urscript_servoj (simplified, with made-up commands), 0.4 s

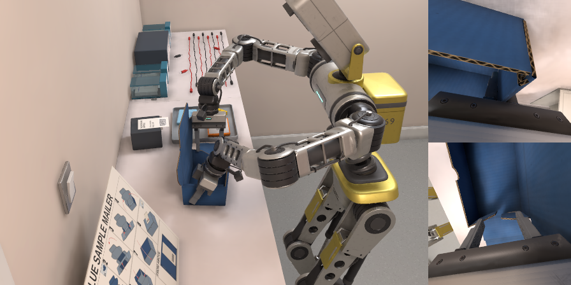R joints 96 38 -99 102 -83 71 -22, 446 -94 961, 4 23 -97, 100 -10 2, 66. L joints 94 34 -112 107 -125 60 -102, 508 106 905, 50 -8 -86, 15 99 0, 10. Torso joints 419. Base. Camera 485 1296 1823, -3 -85 -52, -100 6 -4
right: servoj([1.6679, 0.6627, -1.7296, 1.7839, -1.4427, 1.2308, -0.3800])
right: rq_move(101)
left: servoj([1.6357, 0.5977, -1.9509, 1.8681, -2.1738, 1.0468, -1.7847])
left: rq_move(233)
set_torso([0.419])
set_base([0.000, 0.000, 0.0000])

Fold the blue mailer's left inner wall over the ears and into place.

right: servoj([1.6404, 0.6467, -1.7439, 1.7552, -1.4389, 1.2251, -0.4003])
left: servoj([1.5905, 0.5775, -1.9905, 1.8203, -2.2275, 0.9941, -1.7642])
left: rq_move(235)
set_torso([0.421])
set_base([0.000, 0.000, -0.0005])
